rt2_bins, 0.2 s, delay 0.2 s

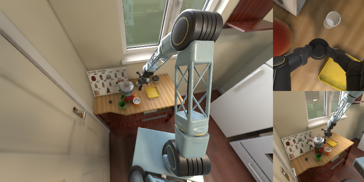R 669 287 144, 20 24 -95, 78 -62 1, 21, tips 0 -23 175, 30 107 171, 0 21 177, -30 108 170. Camera 13 216 919, 59 10 -80, 17 -99 0

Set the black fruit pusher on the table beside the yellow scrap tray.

0 128 128 119 128 128 128 245 128 128 128 128 128 128 128 128 128 128 128 128
